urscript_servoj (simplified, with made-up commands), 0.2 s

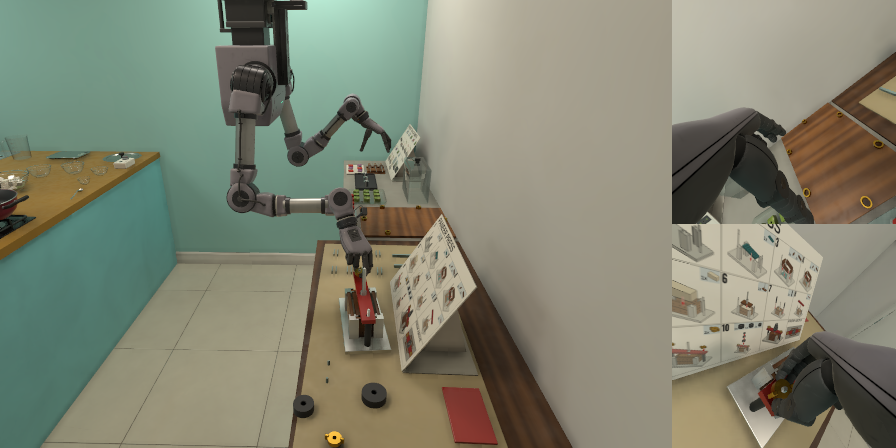R joints -10 14 102 -20 -74 66, 388 -431 136, 0 0 -100, 52 -86 0, 22, tips 11 27 124, 22 63 125, 5 65 126, -12 43 56, -28 40 51. L joints 7 3 131 3 -101 2, 450 280 336, 0 0 -100, -100 0 0, 96, tips 15 12 123, 26 -105 124, 5 -106 125, -16 -106 122, -40 -102 103. Torso joints 683. Base. Camera 364 -1521 788, -4 91 -41, 100 5 0
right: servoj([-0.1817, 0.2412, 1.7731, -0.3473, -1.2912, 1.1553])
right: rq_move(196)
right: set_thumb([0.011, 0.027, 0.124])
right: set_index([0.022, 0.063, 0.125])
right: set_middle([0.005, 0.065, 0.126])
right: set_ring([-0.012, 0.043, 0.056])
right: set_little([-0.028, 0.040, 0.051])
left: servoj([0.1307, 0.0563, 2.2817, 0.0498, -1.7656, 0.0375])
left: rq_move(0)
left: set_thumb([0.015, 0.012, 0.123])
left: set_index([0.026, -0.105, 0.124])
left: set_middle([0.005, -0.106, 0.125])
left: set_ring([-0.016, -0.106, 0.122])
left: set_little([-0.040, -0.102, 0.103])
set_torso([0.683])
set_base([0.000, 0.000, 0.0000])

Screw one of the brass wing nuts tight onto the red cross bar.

right: servoj([-0.1675, 0.2306, 1.7599, -0.3712, -1.3261, 1.2063])
right: rq_move(236)
right: set_thumb([0.021, 0.046, 0.119])
right: set_index([0.021, 0.058, 0.123])
right: set_middle([0.005, 0.056, 0.122])
right: set_little([-0.027, 0.040, 0.051])
left: servoj([0.1304, 0.0547, 2.2818, 0.0489, -1.7658, 0.0368])
set_base([0.000, 0.000, -0.0005])
